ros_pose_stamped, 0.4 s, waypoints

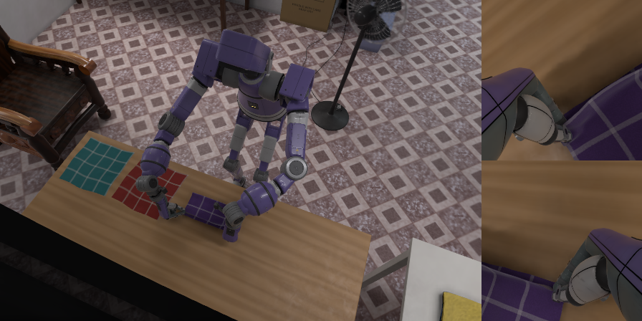R 592 -103 825, -49 57 -66, 84 11 -54, 0, tips 13 41 125, 17 51 126, 6 45 62, -10 44 55. L 569 134 824, -54 -3 -84, -84 -6 54, 0, tips 13 -40 125, 17 -51 125, 7 -45 63, -10 -44 56. Base. Camera 995 343 2184, -48 -20 -86, -41 91 1
right_pose: {position: {x: 0.5919, y: -0.1033, z: 0.8255}, orientation: {x: -0.668, y: -0.619, z: -0.013, w: 0.413}}
right_gripper: {position: 0.0000}
right_thumb: {thumb_x: 0.0132, thumb_y: 0.0412, thumb_z: 0.1251}
right_index: {index_x: 0.0167, index_y: 0.0515, index_z: 0.1256}
right_middle: {middle_x: 0.0064, middle_y: 0.0452, middle_z: 0.0624}
right_ring: {ring_x: -0.0099, ring_y: 0.0437, ring_z: 0.0552}
left_pose: {position: {x: 0.5687, y: 0.1341, z: 0.8243}, orientation: {x: 0.701, y: -0.656, z: -0.193, w: 0.202}}
left_gripper: {position: 0.0000}
left_thumb: {thumb_x: 0.0135, thumb_y: -0.0403, thumb_z: 0.1255}
left_index: {index_x: 0.0169, index_y: -0.0507, index_z: 0.1254}
left_middle: {middle_x: 0.0065, middle_y: -0.0452, middle_z: 0.0626}
left_ring: {ring_x: -0.0101, ring_y: -0.0436, ring_z: 0.0556}
base: {forward: 0.0000, left: 0.0000, turn_left: 0.000}

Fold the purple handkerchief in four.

right_pose: {position: {x: 0.5929, y: -0.1034, z: 0.8203}, orientation: {x: -0.673, y: -0.613, z: -0.006, w: 0.414}}
right_thumb: {thumb_x: 0.0160, thumb_y: 0.0569, thumb_z: 0.1195}
right_index: {index_x: 0.0188, index_y: 0.0367, index_z: 0.1203}
right_middle: {middle_x: 0.0065, middle_y: 0.0444, middle_z: 0.0631}
left_pose: {position: {x: 0.5703, y: 0.1345, z: 0.8202}, orientation: {x: 0.700, y: -0.655, z: -0.196, w: 0.204}}
left_gripper: {position: 0.0004}
left_thumb: {thumb_x: 0.0162, thumb_y: -0.0568, thumb_z: 0.1195}
left_index: {index_x: 0.0195, index_y: -0.0364, index_z: 0.1200}
left_middle: {middle_x: 0.0065, middle_y: -0.0445, middle_z: 0.0633}
left_ring: {ring_x: -0.0101, ring_y: -0.0430, ring_z: 0.0557}
base: {forward: 0.0000, left: -0.0002, turn_left: 0.000}
